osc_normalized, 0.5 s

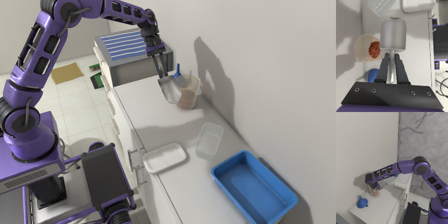R 583 103 183, 12 -44 -89, -97 13 -19, 16. Camera 223 -680 799, 31 64 -70, 90 -44 1

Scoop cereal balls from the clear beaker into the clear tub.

[0.066, 0.088, 0.120, 0.060, 0.014, 0.070, 1.00]
